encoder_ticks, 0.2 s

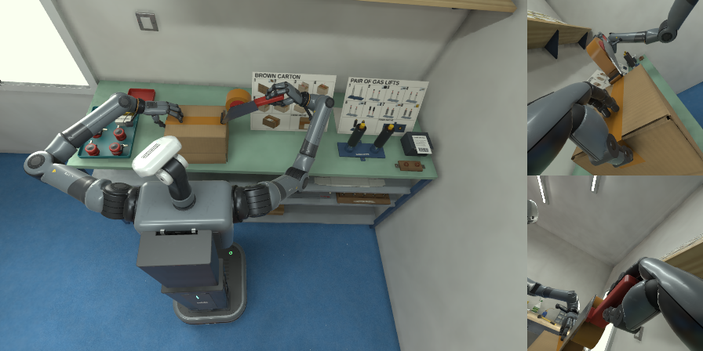R joints 33 41 25 77 141 -96 -43, 534 -298 1180, -7 95 -30, 10 31 95, 16, tips 18 29 123, 25 60 125, 6 62 126, -13 49 119. L joints 50 80 -40 114 131 -50 -47, 530 124 1033, 8 -38 -92, -17 91 -39, 63, tips 17 -7 124, 27 -86 125, 6 -87 124, -16 -86 121. Torso joints 622. Base. Camera -324 -156 2044, 49 -10 -86, -6 -100 8
2424,2513,2337,2925,3649,952,1560,16,18,29,123,25,60,125,6,62,126,-13,49,119,2614,2953,1595,3344,3540,1484,1509,63,17,-7,124,27,-86,125,6,-87,124,-16,-86,121,622,0,0,2048

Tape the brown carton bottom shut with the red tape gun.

2416,2497,2347,2908,3669,954,1549,1,22,59,111,23,34,112,6,50,120,-13,50,119,2619,2948,1584,3343,3528,1480,1519,59,18,-9,124,27,-85,125,6,-85,126,-16,-86,121,621,0,0,2048
